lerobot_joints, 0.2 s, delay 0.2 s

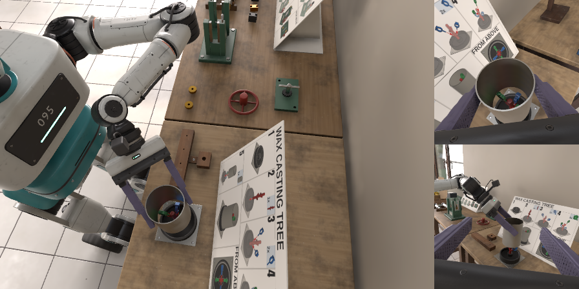R joints -10 30 80 137 -44 94 -17, 247 -292 295, 59 80 -7, 80 -59 -7, 128. L joints 97 21 -87 123 -127 70 70, 452 -88 169, 58 -48 -65, -64 -77 0, 88. Torso joints 249. Base. Camera 629 -199 794, -17 43 -88, 95 30 -4
{"right_j1.pos": -10.2, "right_j2.pos": 30.2, "right_j3.pos": 80.5, "right_j4.pos": 136.6, "right_j5.pos": -44.4, "right_j6.pos": 94.3, "right_j7.pos": -17.1, "right_grip.pos": 100, "left_j1.pos": 97.0, "left_j2.pos": 21.2, "left_j3.pos": -87.1, "left_j4.pos": 122.9, "left_j5.pos": -127.0, "left_j6.pos": 70.0, "left_j7.pos": 70.3, "left_grip.pos": 69, "t1.pos": 248.7, "forward.pos": 0.0, "left.pos": 0.0, "turn_left.pos": 0.0}

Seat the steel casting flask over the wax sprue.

{"right_j1.pos": -10.2, "right_j2.pos": 29.9, "right_j3.pos": 80.5, "right_j4.pos": 136.7, "right_j5.pos": -44.4, "right_j6.pos": 94.5, "right_j7.pos": -17.3, "right_grip.pos": 100, "left_j1.pos": 92.7, "left_j2.pos": 21.3, "left_j3.pos": -92.5, "left_j4.pos": 123.9, "left_j5.pos": -135.2, "left_j6.pos": 67.8, "left_j7.pos": 73.4, "left_grip.pos": 61, "t1.pos": 250.2, "forward.pos": 0.1, "left.pos": 0.0, "turn_left.pos": 0.0}
